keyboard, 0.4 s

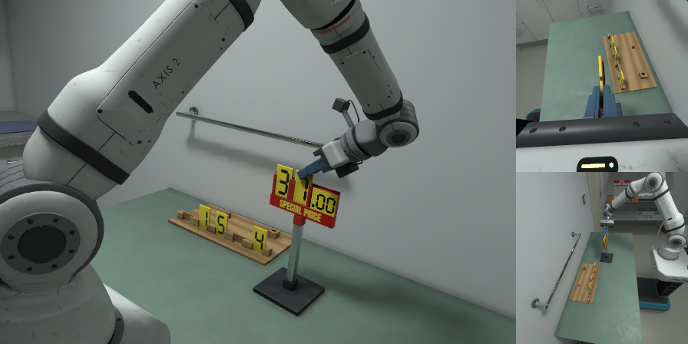R 127 232 755, -60 64 48, 63 0 78, 4. Base. Camera 540, 3 30 95, 100 -10 0

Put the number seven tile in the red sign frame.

> a1 r1 z12
